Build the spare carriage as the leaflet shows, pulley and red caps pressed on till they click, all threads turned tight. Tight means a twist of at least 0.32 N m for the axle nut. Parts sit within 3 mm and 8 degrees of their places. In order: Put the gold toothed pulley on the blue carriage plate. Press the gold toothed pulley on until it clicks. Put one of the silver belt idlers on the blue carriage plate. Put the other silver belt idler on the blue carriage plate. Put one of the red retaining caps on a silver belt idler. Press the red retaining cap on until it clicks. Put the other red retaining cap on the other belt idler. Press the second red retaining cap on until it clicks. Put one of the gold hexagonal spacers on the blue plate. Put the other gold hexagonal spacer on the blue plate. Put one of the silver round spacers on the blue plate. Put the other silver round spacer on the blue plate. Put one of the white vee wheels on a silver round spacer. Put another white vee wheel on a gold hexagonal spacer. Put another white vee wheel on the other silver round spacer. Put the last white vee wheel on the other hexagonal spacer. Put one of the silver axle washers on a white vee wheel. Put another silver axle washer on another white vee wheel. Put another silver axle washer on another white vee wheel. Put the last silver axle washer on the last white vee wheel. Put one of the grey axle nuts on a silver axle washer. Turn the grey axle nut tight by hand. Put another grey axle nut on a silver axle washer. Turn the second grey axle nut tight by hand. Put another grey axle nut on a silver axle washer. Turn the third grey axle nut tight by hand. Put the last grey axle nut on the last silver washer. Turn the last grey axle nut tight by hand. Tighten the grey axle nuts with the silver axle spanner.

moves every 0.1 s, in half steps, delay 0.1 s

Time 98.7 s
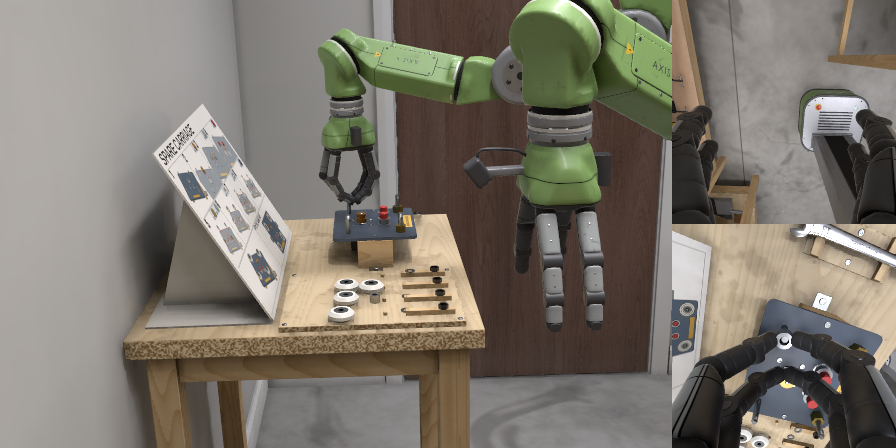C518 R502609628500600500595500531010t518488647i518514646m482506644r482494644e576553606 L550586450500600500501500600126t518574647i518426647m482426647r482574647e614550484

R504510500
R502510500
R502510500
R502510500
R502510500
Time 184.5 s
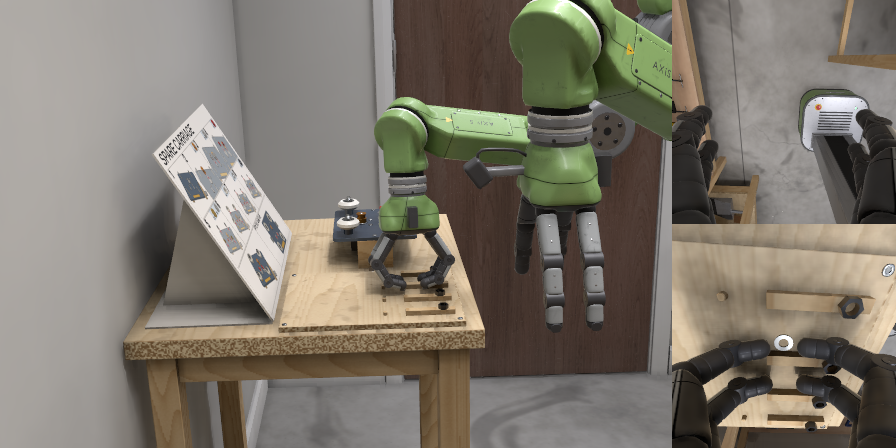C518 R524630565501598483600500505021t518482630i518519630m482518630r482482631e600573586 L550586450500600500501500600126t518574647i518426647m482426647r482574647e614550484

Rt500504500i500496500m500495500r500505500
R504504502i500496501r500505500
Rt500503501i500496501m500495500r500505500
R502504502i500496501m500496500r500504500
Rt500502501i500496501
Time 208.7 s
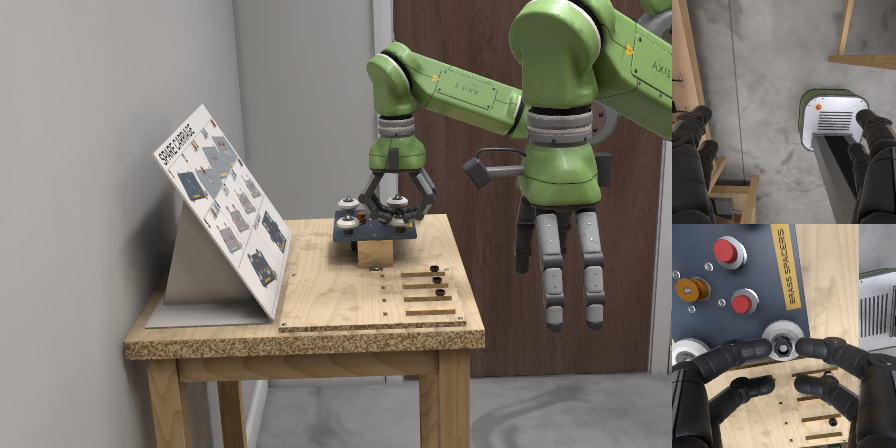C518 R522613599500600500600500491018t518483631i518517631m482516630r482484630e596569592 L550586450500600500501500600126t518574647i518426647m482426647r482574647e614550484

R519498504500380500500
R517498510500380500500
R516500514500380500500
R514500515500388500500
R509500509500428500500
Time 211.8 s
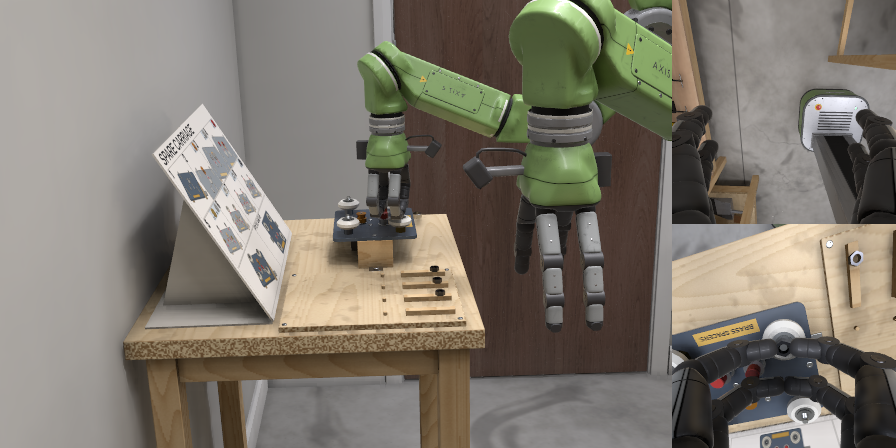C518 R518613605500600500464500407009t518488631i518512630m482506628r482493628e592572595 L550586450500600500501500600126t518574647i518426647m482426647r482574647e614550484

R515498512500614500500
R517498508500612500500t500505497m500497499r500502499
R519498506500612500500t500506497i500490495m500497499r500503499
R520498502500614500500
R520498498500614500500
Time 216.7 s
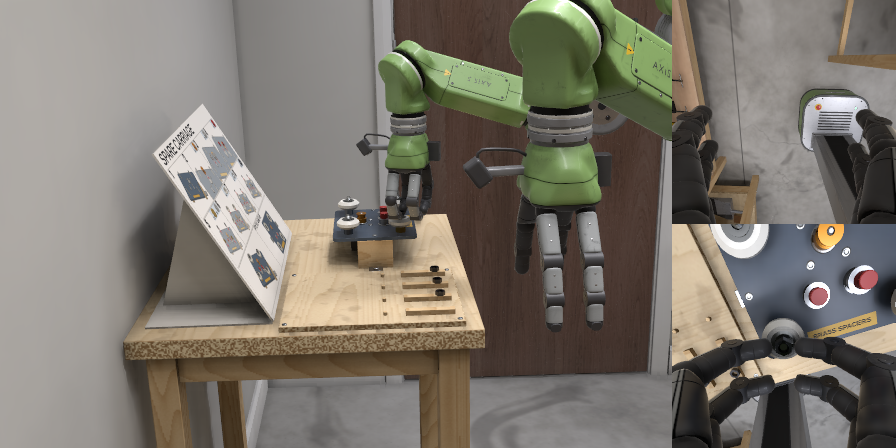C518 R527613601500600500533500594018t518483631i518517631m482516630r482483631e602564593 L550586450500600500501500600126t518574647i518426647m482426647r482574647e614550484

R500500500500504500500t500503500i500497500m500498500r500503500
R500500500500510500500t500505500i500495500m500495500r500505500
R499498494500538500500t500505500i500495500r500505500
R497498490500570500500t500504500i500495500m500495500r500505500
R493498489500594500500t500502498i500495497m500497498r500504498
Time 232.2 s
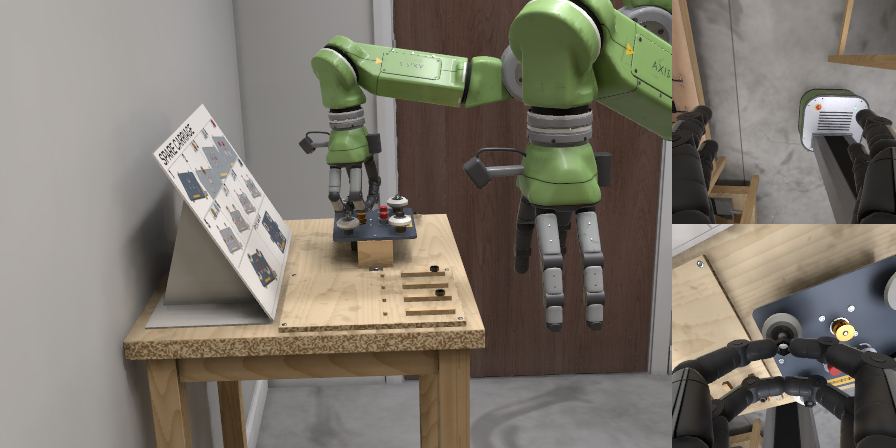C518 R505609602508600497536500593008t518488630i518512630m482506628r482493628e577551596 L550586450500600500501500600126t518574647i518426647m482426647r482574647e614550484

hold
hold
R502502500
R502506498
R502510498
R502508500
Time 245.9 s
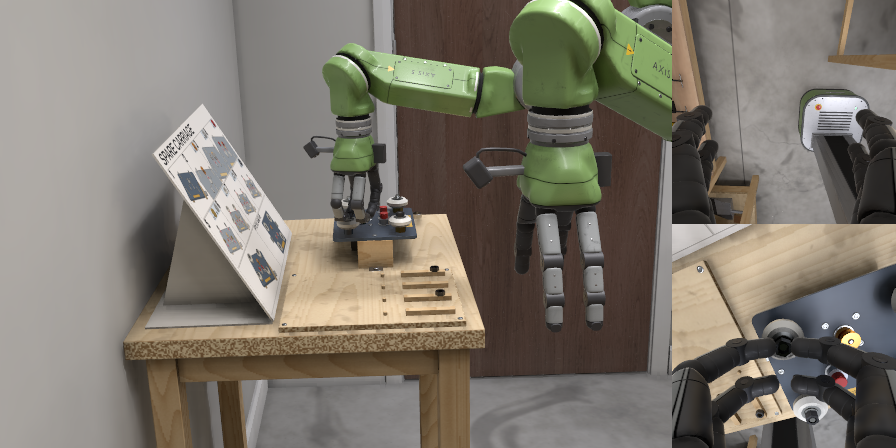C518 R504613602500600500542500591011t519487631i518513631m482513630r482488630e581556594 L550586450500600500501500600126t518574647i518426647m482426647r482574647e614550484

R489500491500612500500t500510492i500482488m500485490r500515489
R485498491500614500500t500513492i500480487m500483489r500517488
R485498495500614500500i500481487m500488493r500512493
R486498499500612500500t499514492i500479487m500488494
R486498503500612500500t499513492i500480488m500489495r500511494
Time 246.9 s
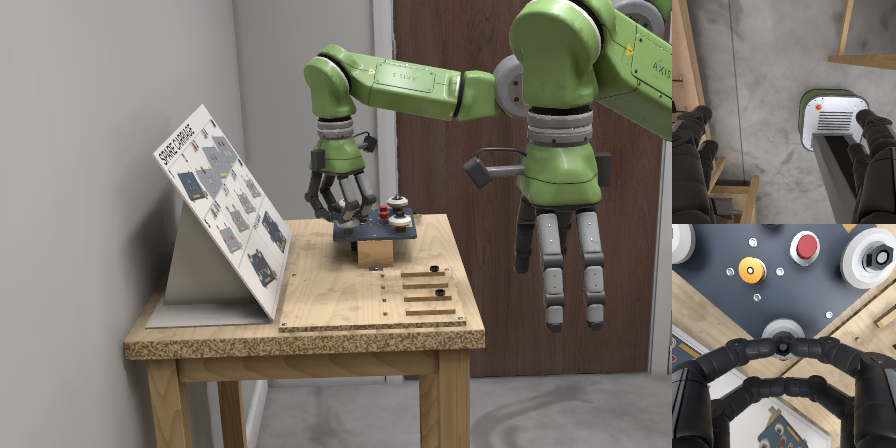C518 R497613600500600500570500429010t519487631i518513631m482506627r482495627e573557594 L550586450500600500501500600126t518574647i518426647m482426647r482574647e614550484

R500500518500614500500t499507496i500488494r500504498
R504500518500614500500t500507496m500497499
R506498517500612500500i500489494
R510500515500612500500m500498499r500503498
R514500515500612500500t500506496
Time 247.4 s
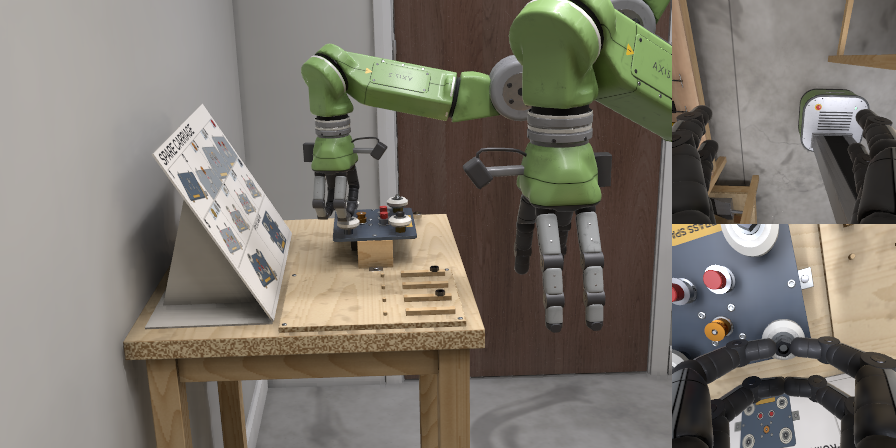C518 R496613605501600500465500406010t518487631i518513631m482506628r482494628e572558596 L550586450500600500501500600126t518574647i518426647m482426647r482574647e614550484

R517500512500614500500i500490494
R517500508500614500500t500506497
R519498506502612500500
R520498502500612500500
R520500498500614500500
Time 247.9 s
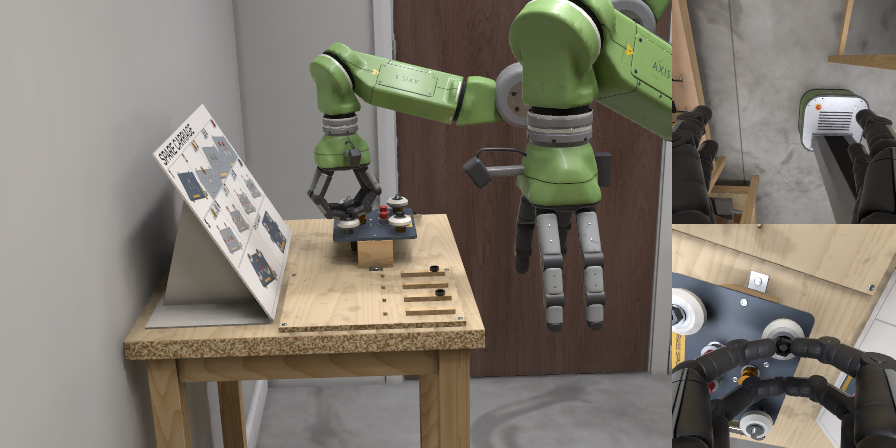C518 R499613608500600500402500482010t518487631i518513631m482506628r482494628e575561597 L550586450500600500501500600126t518574647i518426647m482426647r482574647e614550484

R519500494500614500500
R517498492500604500500
R512498495500568500500
hold
hold
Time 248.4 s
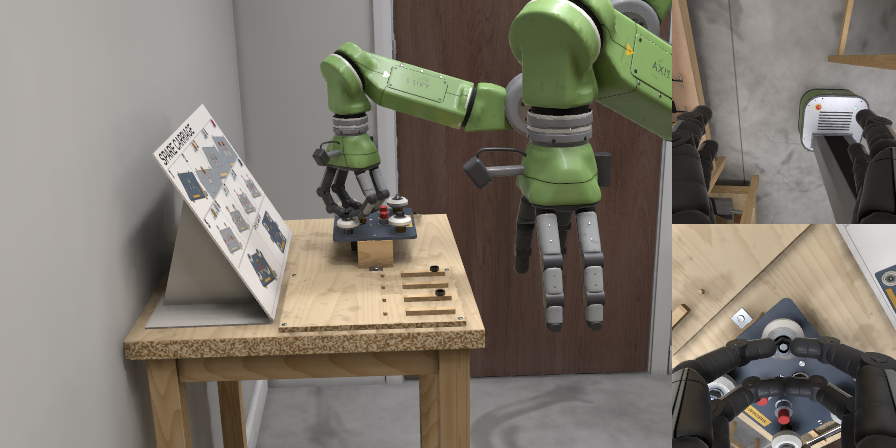C518 R503613607500600500423500564010t519487631i518513631m482506628r482494628e578565597 L550586450500600500501500600126t518574647i518426647m482426647r482574647e614550484

hold
R502498500500496500500t500503498i500495497m500499499r500502499
R500498502500484500500t500501500i500499500m500499500r500501500
R494498505500444500500t500499500i500501500m500501500r500499500
R489498507500404500500t500498500i500502500m500501500r500498500
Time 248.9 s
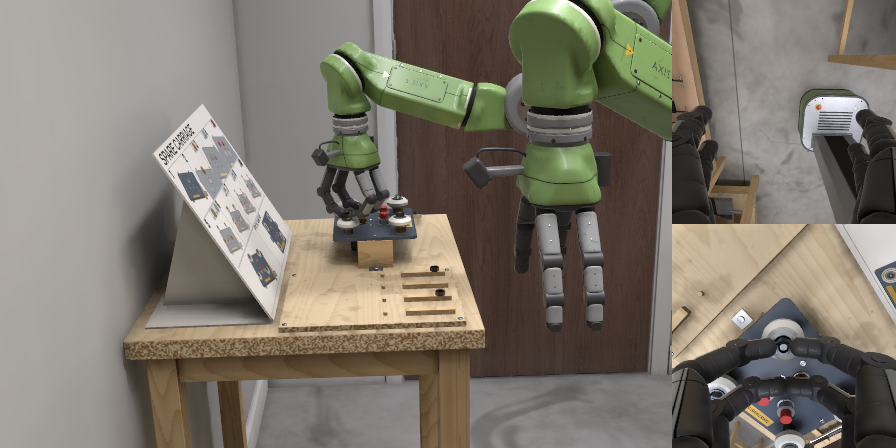C518 R503613607500600500423500564010t519487631i518513631m482507628r482494628e578565597 L550586450500600500501500600126t518574647i518426647m482426647r482574647e614550484

R484498506500384500500t500497500i500503500m500502500r500497500
R484498502500380502500t500497500i500503500m500503500r500497500
R484498498500378502500t500496500i500504500m500504500r500496500
R485498493500378500500t500498500i500501500m500505501r500494501
R487498491500378500500m500505502
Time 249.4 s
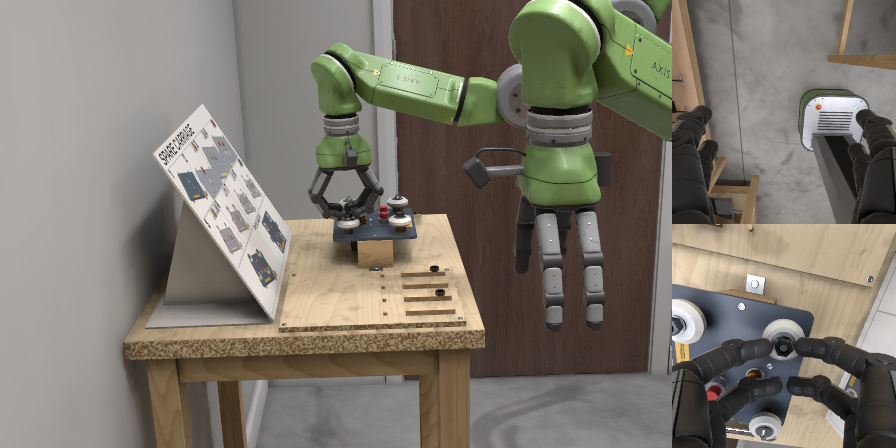C518 R499613608500600500402500481017t519484631i518517631m482509628r482491628e574561597 L550586450500600500501500600126t518574647i518426647m482426647r482574647e614550484

R489498487500378502500t500501500m500504502r500496502
R492498485500378502500i500499499m500503501r500497501
R496498482500378500500m500502501r500498501
R500498482500378500500
R504498481500378500500
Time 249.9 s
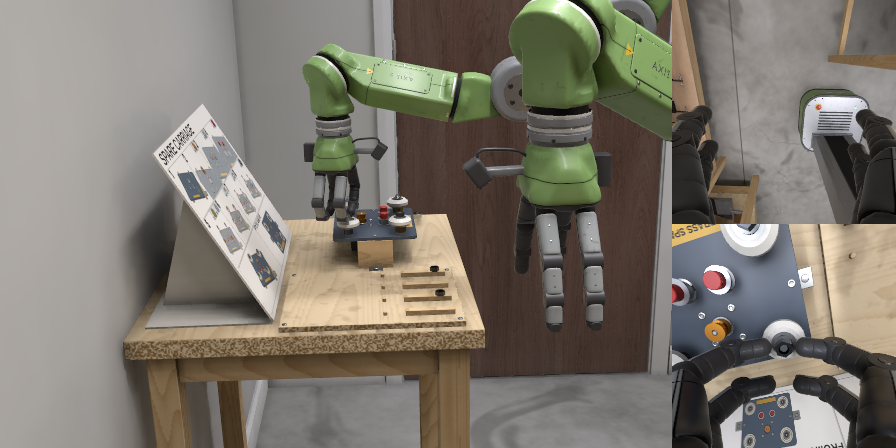C518 R496613604500600500485500401018t519483631i518517631m482516630r482484630e572558596 L550586450500600500501500600126t518574647i518426647m482426647r482574647e614550484

R508498483500378500500
R510498485500380500500m500501500
R515500486500380500500
R519500490500378500500
R521498494500378500500
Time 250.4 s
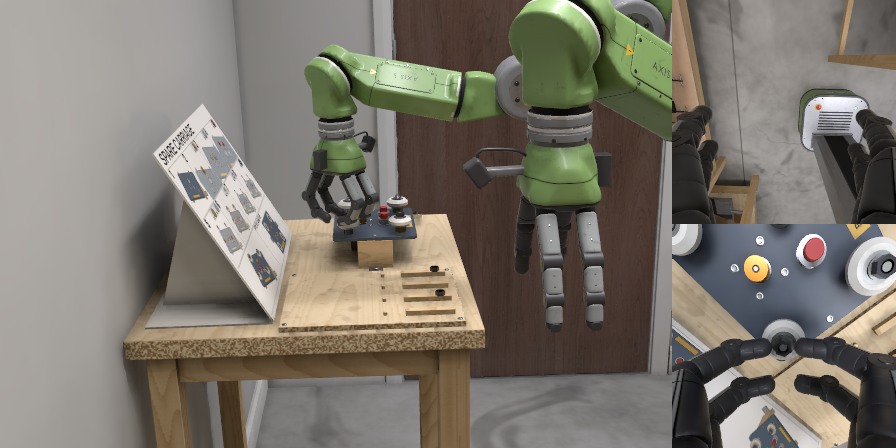C518 R497613600500600500575500434018t519483631i518517630m482516630r482484630e574557594 L550586450500600500501500600126t518574647i518426647m482426647r482574647e614550484

R520498498500378500500
R520500502500378500500
R521500506498380500500
R517498510500380500500
R516498514500378500500
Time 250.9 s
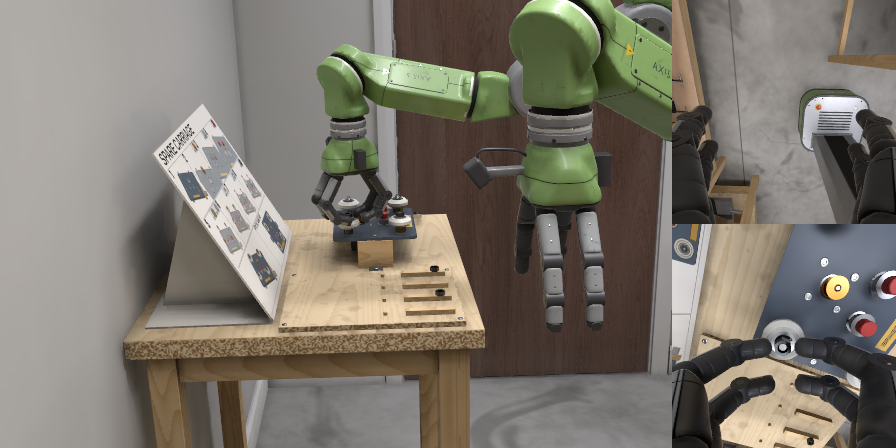C518 R502613599500600500592500538018t519483631i518517630m482517630r482484630e579557594 L550586450500600500501500600126t518574647i518426647m482426647r482574647e614550484

R512498517500378500500
R510500517500386500500
R505500512500426500500
R502498504
R502496500500496500500
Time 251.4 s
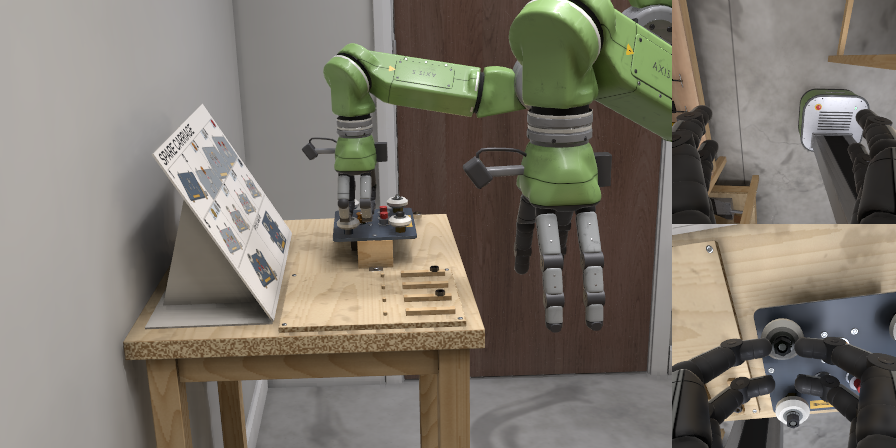C518 R505613603500600500513500599018t519483631i518517630m482517630r482484630e581555595 L550586450500600500501500600126t518574647i518426647m482426647r482574647e614550484

R502498500
Rt500503499i500498500m500497500r500502500
R502498500500502500500t500506499i500495500m500495500r500505500
R502498498500510500500
R501498494500538500500t500504500i500495500m500495500r500505500
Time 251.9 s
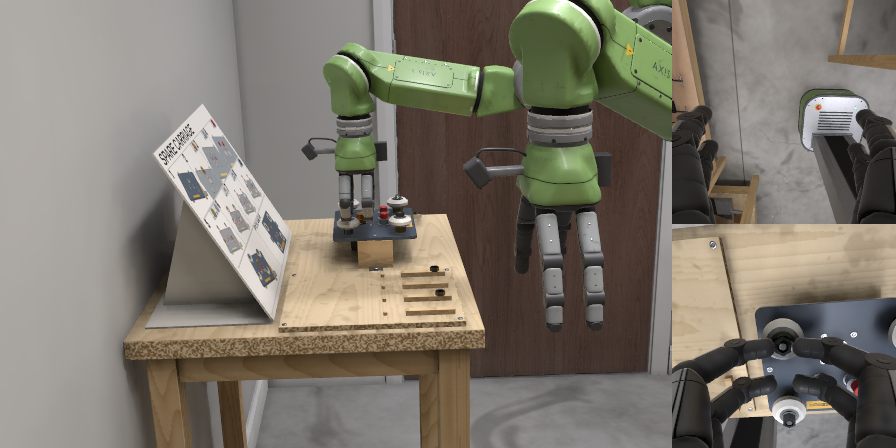C518 R505613603500600500509500600012t519487630i518514630m482514630r482487630e581555595 L550586450500600500501500600126t518574647i518426647m482426647r482574647e614550484

R499498490500570500500t500501499i500496498m500496498r500503498
R495500488500594500500t500507495i500487492m500489493r500511493
R493500487500608500500t500512490i500480486m500482487r500517487
R489498489500614500500t500510493i500484489m500488492r500512492
R487498491500616500500t500511494i500483491m500489495r500511495
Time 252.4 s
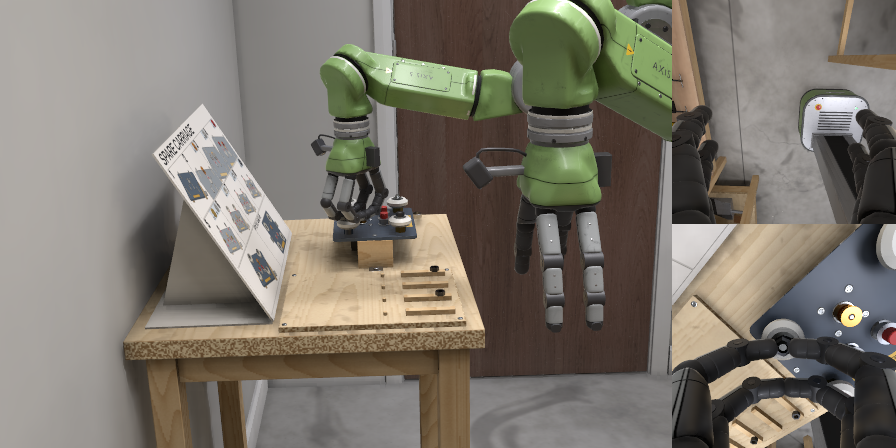C518 R503613601500600500566500575008t519488629i518511629m482506626r482494626e580557594 L550586450500600500501500600126t518574647i518426647m482426647r482574647e614550484

R485496495500614502500i500484492m500490495r500510495
R484496498500616502500t500510495i500485492r500510496
R484498502500616500500t500509495i500486492m500492495r500508496
R484498506500616500500t500505497i500491495m500497498r500503499
R487498509500616500500t500503498i500494497m500499500r500500501
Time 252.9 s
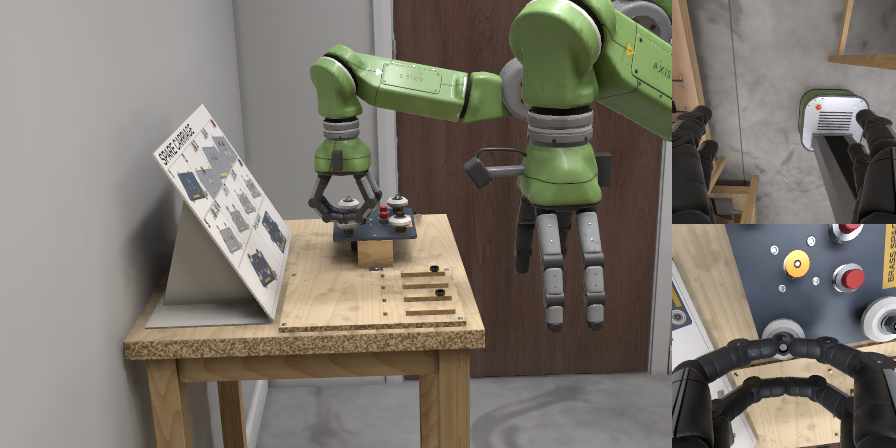C518 R498613599500600500595500469007t519488630i518511630m482506628r482495627e576558594 L550586450500600500501500600126t518574647i518426647m482426647r482574647e614550484

R489498513500616500500m500499500
R491498515500614500500t500505498i500492496m500497499r500502499
R496498517500614500500t500506497m500496498r500503498
R500498518500616500500
R502498520500616500500t500505497m500497498
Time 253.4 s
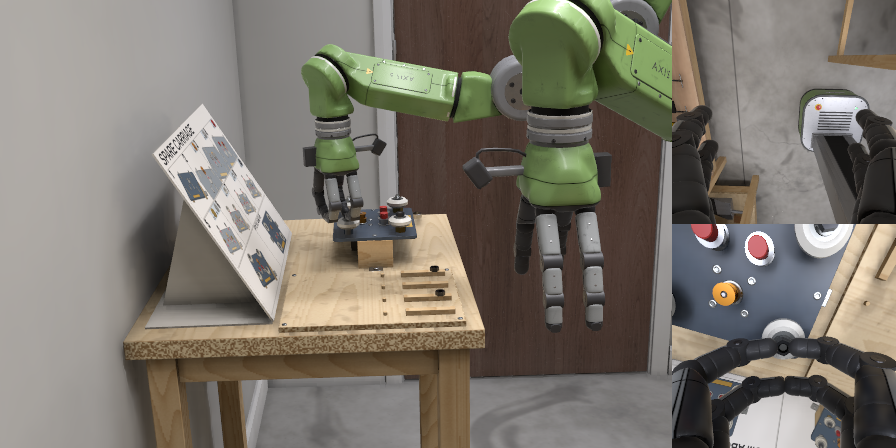C518 R495613603500600500520500402008t519488630i518512630m482506628r482494628e572558595 L550586450500600500501500600126t518574647i518426647m482426647r482574647e614550484

R506498517500616500500
R510498517500614500500
R514498515500614500500
R515498512500614500500
R519498510500616500500
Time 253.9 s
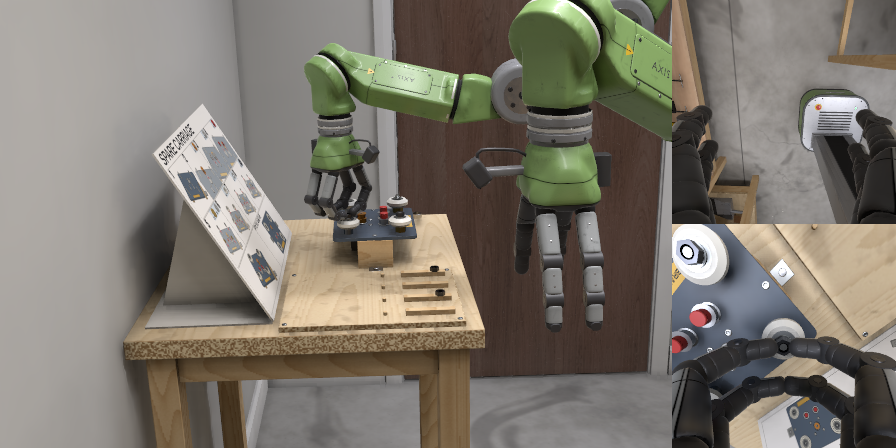C518 R497613607500600500425500434008t519488630i518512631m482506628r482494628e573559597 L550586450500600500501500600126t518574647i518426647m482426647r482574647e614550484

R521498506500616500500
R520498502500616500500
R520498498500614500500
R519498494500614500500
R517498492500608500500
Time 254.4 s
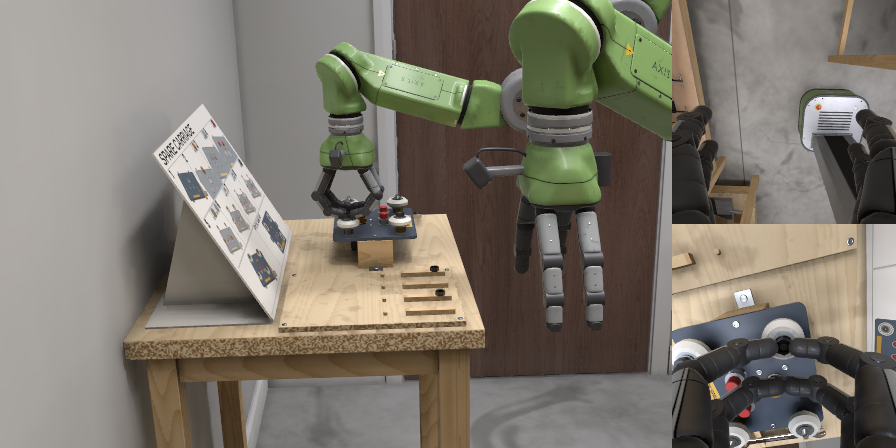C518 R501613608500600500405500532008t519488630i518512631m482506628r482494628e577563597 L550586450500600500501500600126t518574647i518426647m482426647r482574647e614550484

R511498493500568500500
R506498497500526500500
hold
hold
R502498500500494500500t500504498i500493497m500498499r500502499
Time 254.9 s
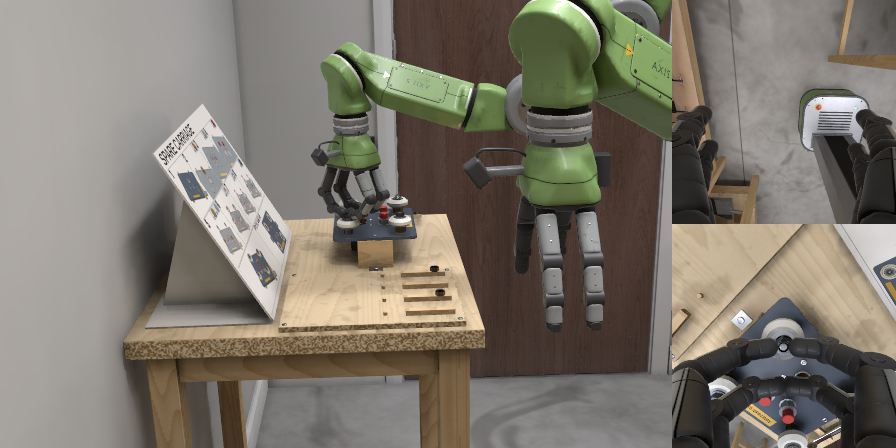C518 R503613607500600500427500568008t519488630i518512631m482506628r482494628e578565597 L550586450500600500501500600126t518574647i518426647m482426647r482574647e614550484

R500498502500484500500t500501500i500498499m500499500r500501500
R496498504500448500500t500499500i500501500m500501500r500499500
R491500507500408500500t500499500m500501500
R484500506498388500500t500498500i500502500m500502500r500498500
R484500502500386500500t500497500i500502500m500503500r500497500
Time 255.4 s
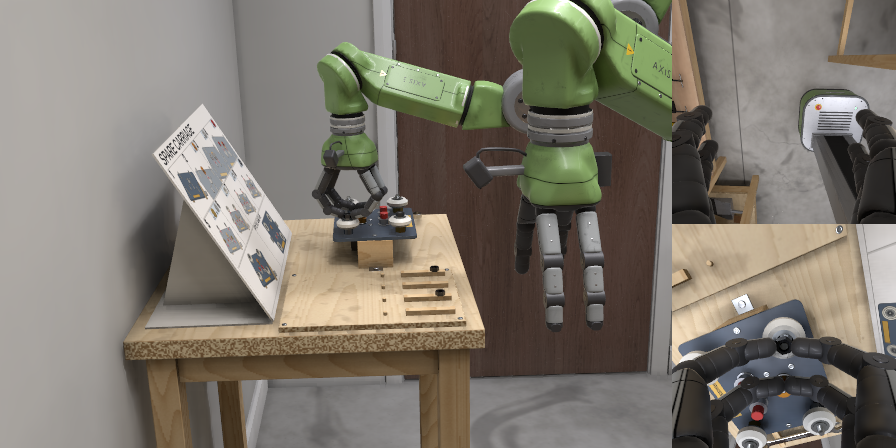C518 R501613608500600500404500527012t519486631i518514630m482508629r482493628e577564597 L550586450500600500501500600126t518574647i518426647m482426647r482574647e614550484

R484498498500384502500t500495500i500504500m500504500r500496500
R485498493500384502500i500504500
R487498491500384500500t500499500i500502500m500505501r500495501
R489498489500386500500i500499500r500495501
R491496487500386502500i500499500m500504501r500496501
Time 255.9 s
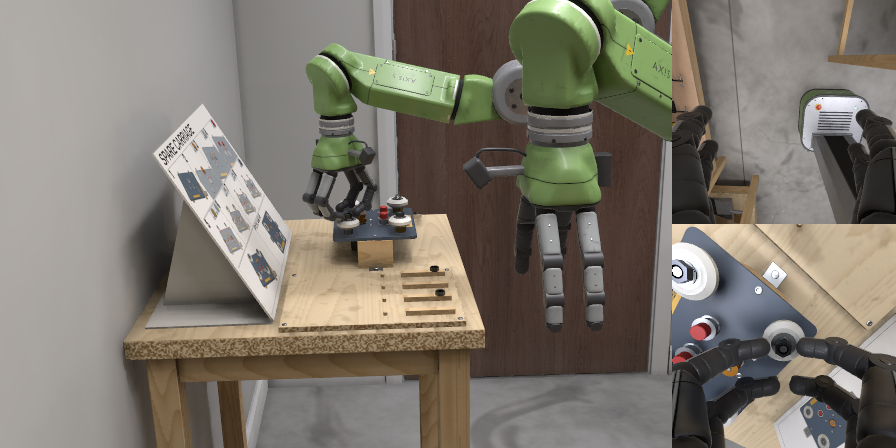C518 R497613607500600500429500430020t519482631i518518631m482513629r482487629e573560597 L550586450500600500501500600126t518574647i518426647m482426647r482574647e614550484

R494498484500384502500t500501500r500497501
R498498484500386500500m500502501
R502498484500384500500r500499501
R506498483500384500500
R510500483500384500500
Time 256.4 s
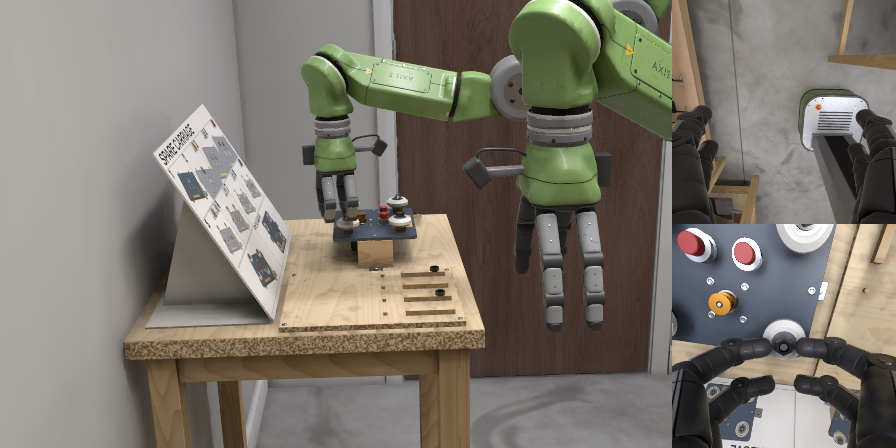C518 R496613603500600500526500403018t519483631i518517631m482516630r482484630e572558595 L550586450500600500501500600126t518574647i518426647m482426647r482574647e614550484

R512500485500386500500
R515498488500386502500
R517498492500384500500
R519498494500384500500
R520498498500384500500
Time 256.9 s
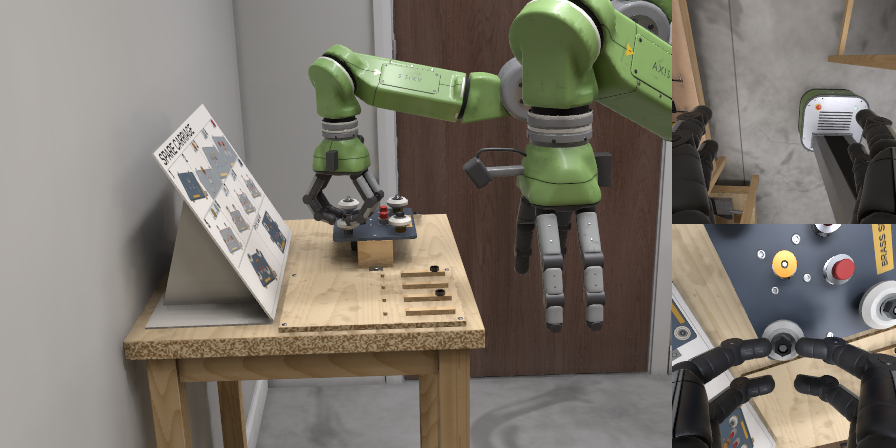C518 R499613599500600500597500475018t519483631i518517631m482516630r482484630e575558594 L550586450500600500501500600126t518574647i518426647m482426647r482574647e614550484

R518500500500392500500
R512500503500432500500
hold
hold
R500498500500500500500
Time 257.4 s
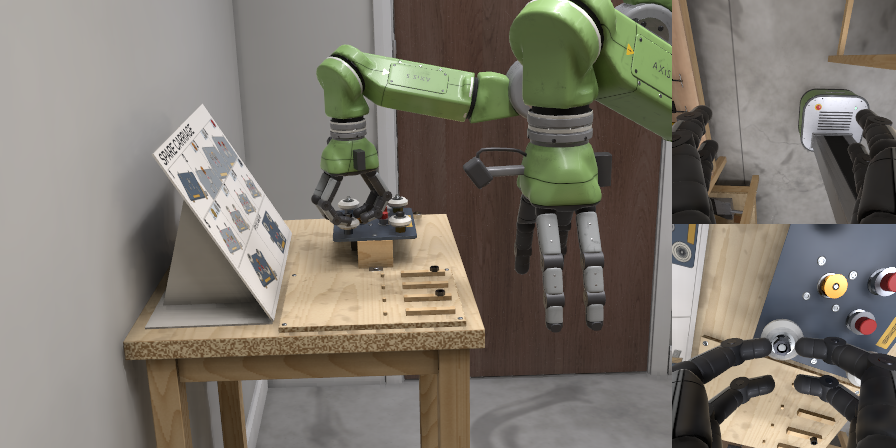C518 R502613600500600500593500536018t519483631i518517631m482516630r482484630e578558594 L550586450500600500501500600126t518574647i518426647m482426647r482574647e614550484

R502498500
hold
Rt500503500i500497500m500498500r500503500
R502498500500502500500t500505500i500495500m500495500r500505500
R500498500500510500500i500495500
R496498498500538500500t500499500i500495500m500495500r500505500
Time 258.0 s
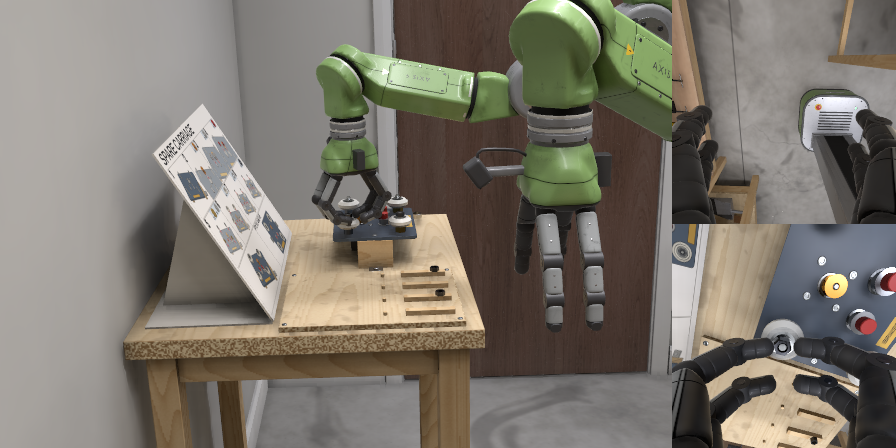C518 R502613599500600500594500535014t519485631i518515631m482515630r482486630e578558594 L550586450500600500501500600126t518574647i518426647m482426647r482574647e614550484

R492498499500570500500t500502498i500495497m500496498r500504498
R488500501500596500500t500509494i500486491m500489492r500512492
R484498504500610500500t500515490i500480485m500483486r500518486
R485498508500616500500m500485489r500515489
R487496511500616502500t499514492i500481488m500486492r500513492
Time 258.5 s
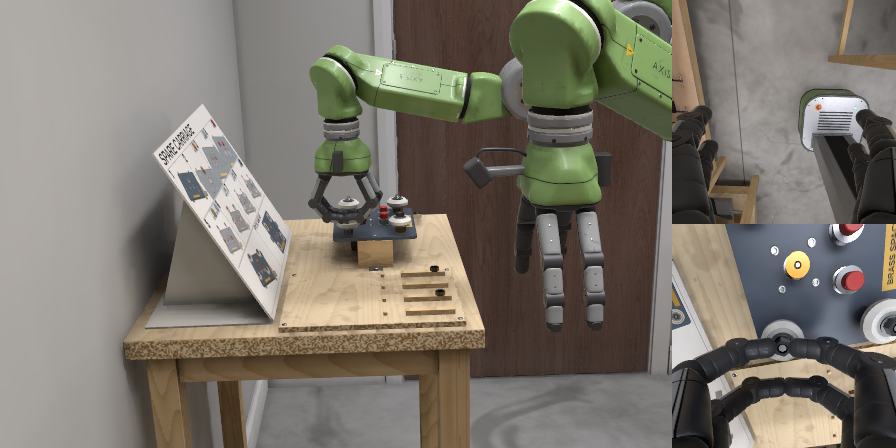C518 R499613599501600500595499470008t519487630i518511629m482506626r482494626e575558594 L550586450500600500501500600126t518574647i518426647m482426647r482574647e614550484

R489496513500618502500t499512494i500482490m500488494r500512494
R494496517500618500500
R498498518500618500500t500510494i500484491m500490495r500510494
R500498518500618500500t500509495i500486492m500492496r500508496
R504498518500618500500t500507496i500488493m500494497r500506497
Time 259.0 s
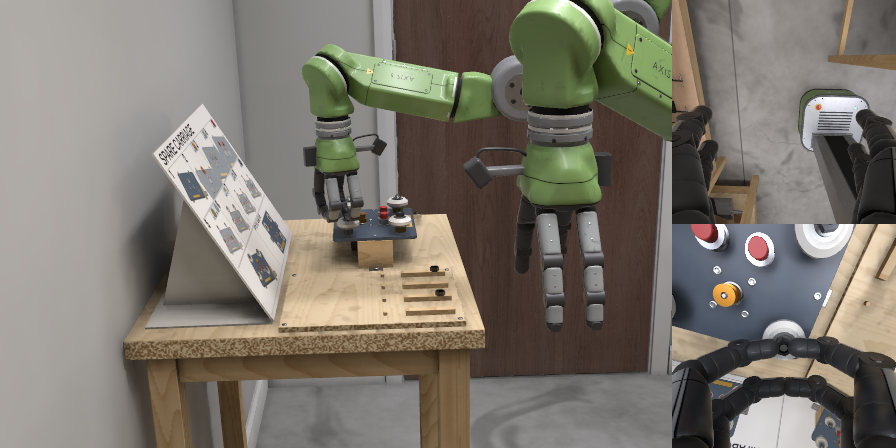C518 R496613603500600500519500402007t518489630i518512630m482506627r482495627e572558595 L550586450500600500501500600126t518574647i518426647m482426647r482574647e614550484

R508498517500616500500t500503498i500493497m500499500r500501500
R512498515500616500500i500494497m500500501r500500499
R516498514500618500500
R517500512500618500500t500505498i500493496m500498499r500502499
R519500508500616500500t500505497i500491495m500497498r500503498
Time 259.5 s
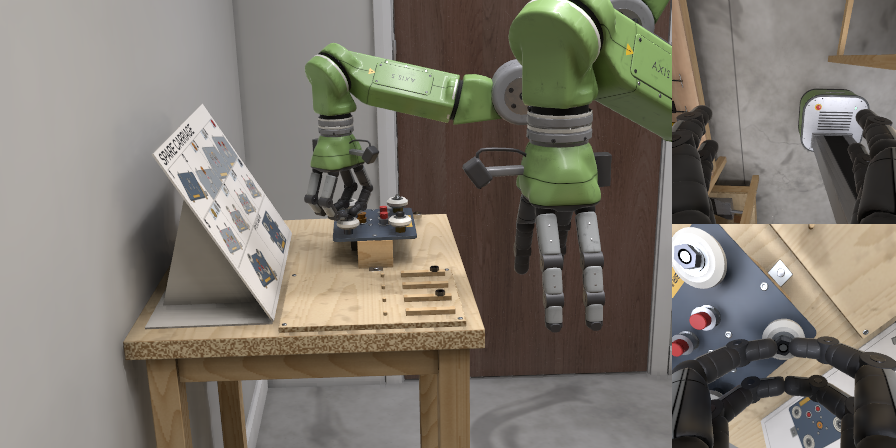C518 R497613607500600500423500436009t518487630i518512631m482507628r482493628e573560597 L550586450500600500501500600126t518574647i518426647m482426647r482574647e614550484

R521498504500616500500r500504498
R520498500500618500500
R520498496500618500500t500505497i500490495m500497498
R519498494500610500500t500506497
R512498495498568500500
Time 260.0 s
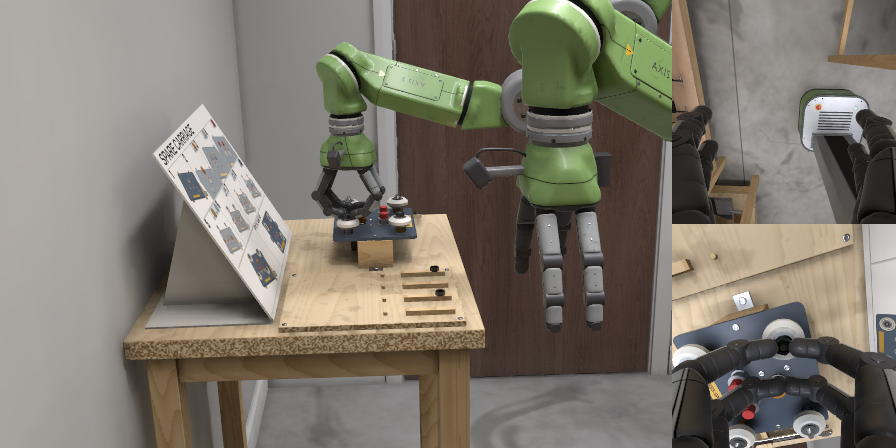C518 R501613608500600500404500527009t518488630i518512630m482506628r482494628e577564597 L550586450500600500501500600126t518574647i518426647m482426647r482574647e614550484

R506498497498526500500
Rt500504498i499492496m500498499r500502499
Rt500502499i499494498m500501501r500499501
Ri500495498
R502500500500500500500t500501500i500498500m500499500r500501500
R504500500500502500500t500500499i500501500m500499499r500501499
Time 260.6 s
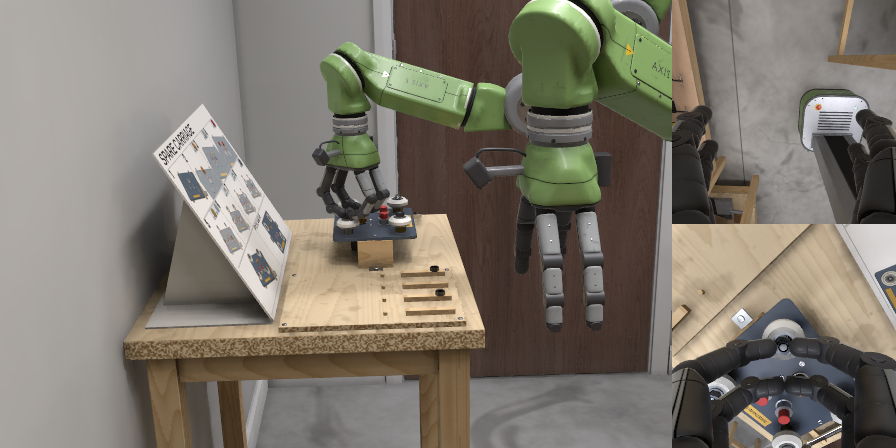C518 R503613607500600499423500564010t518487631i518512631m482507629r482493628e578565597 L550586450500600500501500600126t518574647i518426647m482426647r482574647e614550484

Rt500499499m500501499r500499499
R504498500500500500500t500498499i500502499m500502499r500498499
R505486493500490500500t500498500i500502500m500503500r500497500
R510472485502476500500t500496500i500504500m500506501r500494501
R521470466502452500500i500504500m500507502r500493502
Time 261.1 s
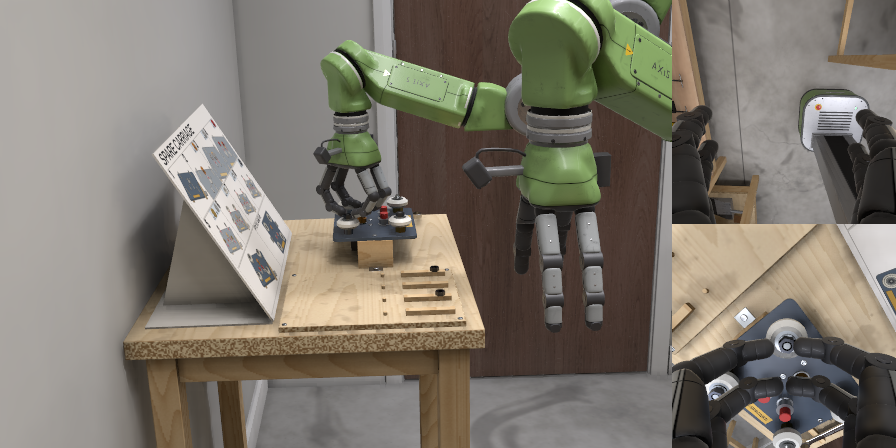C518 R503611606500600500421500561016t518485630i518517631m482509628r482491628e578565597 L550586450500600500501500600126t518574647i518426647m482426647r482574647e614550484

R529478447504426498500t500498500i500502499m500506502r500494502
R535500432504408498500i500500499
R536520424504400500500t500501500i500499500m500502501r500497501
R536536420504398500500m500502501
R536538416504398500500
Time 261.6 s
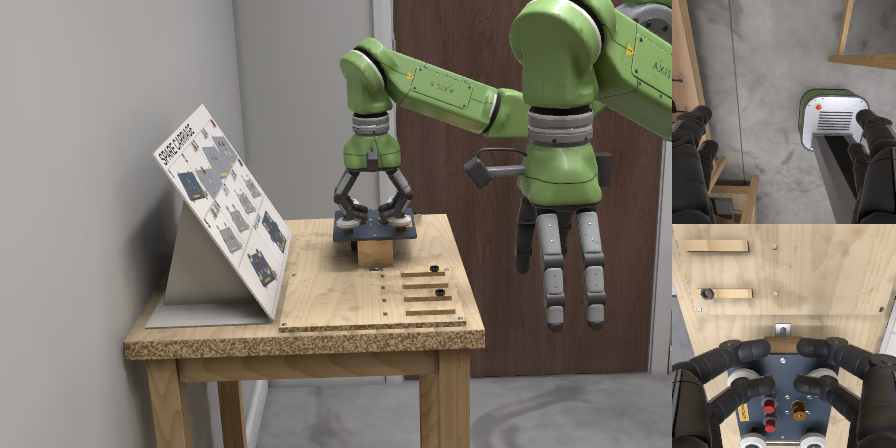C518 R512611590499600503400499491020t518482630i518518630m482516630r482484630e585568590 L550586450500600500501500600126t518574647i518426647m482426647r482574647e614550484

R537540414502398500500m500501500
R539538412502396502500
R543536409502396504500
R545534409500400504500
R542530415500408502500
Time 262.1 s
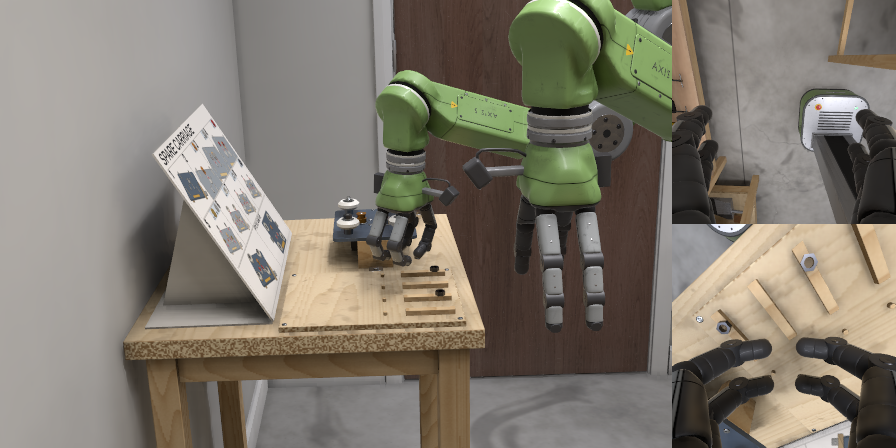C518 R522621567494600504449500414019t518483630i518518631m482517630r482483630e598573583 L550586450500600500501500600126t518574647i518426647m482426647r482574647e614550484

R537524428500420502500
R527518451498446502500
R516512476498472502500
R505504493
hold
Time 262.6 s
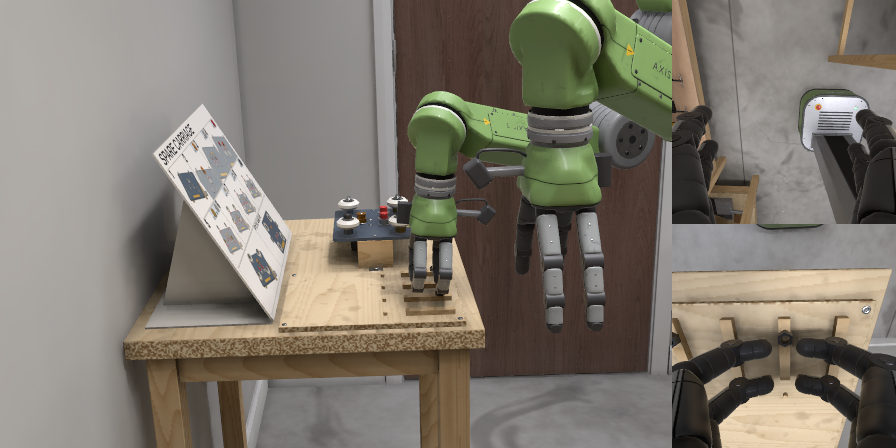C518 R528626553491600500498500400019t518483630i518518631m482517630r482483630e605576581 L550586450500600500501500600126t518574647i518426647m482426647r482574647e614550484

hold
hold
R502500500
R502504500
R502508500500502498500
R502510502500504498500
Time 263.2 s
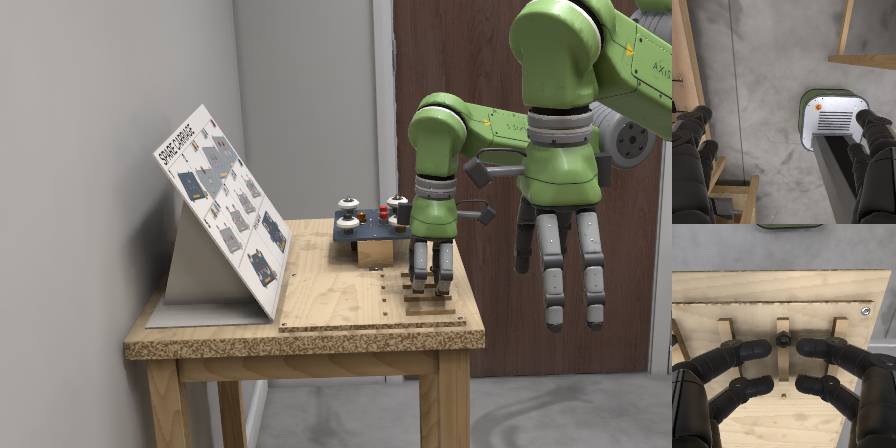C518 R529627553491600500499500400019t518483630i518518631m482517630r482483630e605576581 L550586450500600500501500600126t518574647i518426647m482426647r482574647e614550484

R502510502
R502510502
R502506500
R502502500
hold
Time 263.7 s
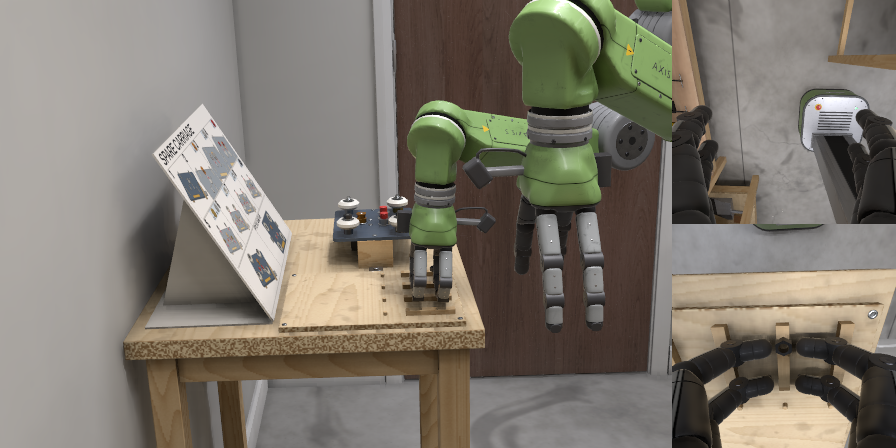C518 R529629553492600500497500400019t518483630i518518631m482517630r482483630e605576581 L550586450500600500501500600126t518574647i518426647m482426647r482574647e614550484

R502500502
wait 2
Rt500503500i500497500m500497500r500502500
Rt500505500i500495500m500495500r500504500
Ri500495500r500504500
Rt500503500i500495500m500495500r500504500
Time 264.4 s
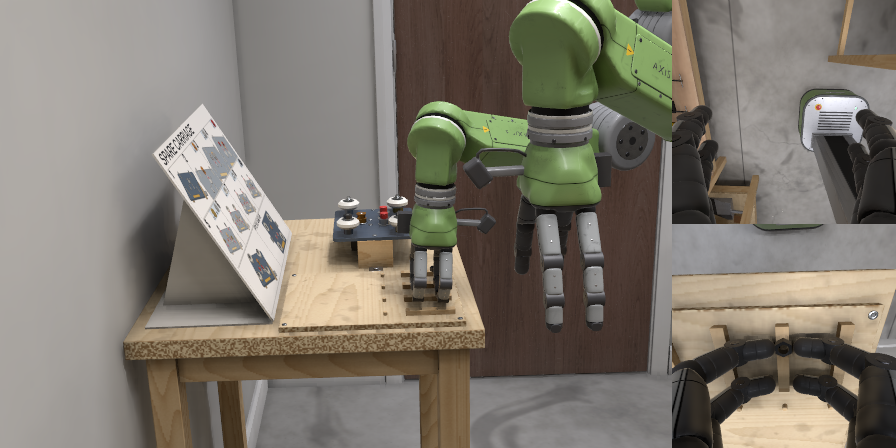C518 R529630553492600500497500400014t518486630i518516631m482515630r482484630e605576581 L550586450500600500501500600126t518574647i518426647m482426647r482574647e614550484

Rt500498500i500500499m500496500r500504500
Rt500503497i500491495m500493496r500507496
Rt500510493i500483489m500485490r500515490
Rt500515491i500478486m500481486r500518487
Rt500513492i500481488m500487490r500513491
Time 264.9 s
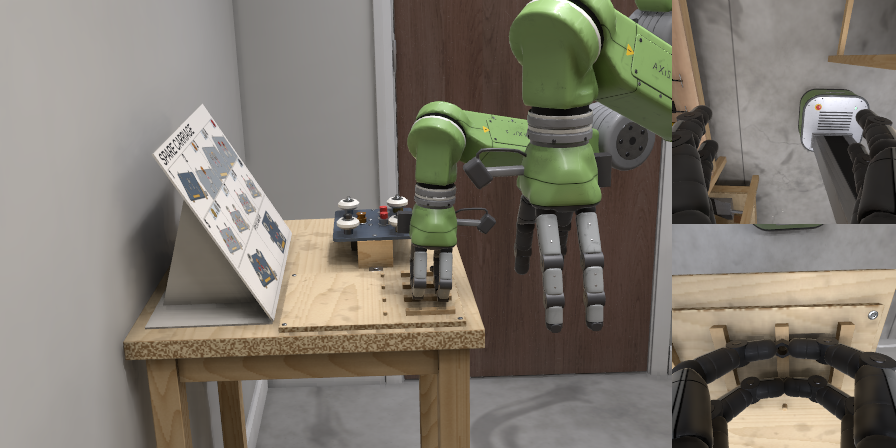C518 R529630553492600500497500400008t518487629i518511629m482506627r482493627e605576581 L550586450500600500501500600126t518574647i518426647m482426647r482574647e614550484

Rt500514493i500481489m500487492r500513493
Rt500512493i500483490m500488493r500512494
R500494502500498500500t501511494i500484492m500489494r500510495
R501488508500494500500t501509495i500485493m500491495r500508496
R498478524500478502500i500487494m500493496r500507497
